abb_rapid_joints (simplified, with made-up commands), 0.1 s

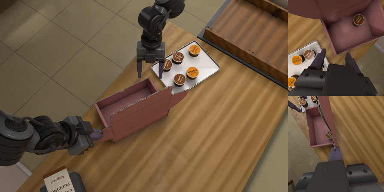R joints 36 37 -52 76 -67 -11 17, 476 -167 989, 1 49 -87, 100 -2 0, 2. L joints 12 39 -66 104 -17 -54 55, 337 100 919, 35 -18 -92, -54 -84 -4, 65. Torso joints 756. Base. Camera 708 -153 1721, -34 22 -91, 49 87 2
T_ROB_R: MoveAbsJ [36.3,37.0,-52.5,76.4,-66.5,-10.6,17.1], v10, fine, tool0;
T_ROB_R: g_MoveTo 2.3;
T_ROB_L: MoveAbsJ [12.0,38.6,-66.1,104.2,-16.8,-54.0,55.4], v10, fine, tool0;
T_ROB_L: g_MoveTo 64.9;
Set_torso [756.2];
Set_base [0.0,0.0,0.0];

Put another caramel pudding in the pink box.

T_ROB_R: g_MoveTo 4.9;
T_ROB_L: MoveAbsJ [10.1,46.2,-67.2,106.8,-16.0,-47.1,51.6], v400, fine, tool0;
Set_base [-0.1,0.2,0.0];
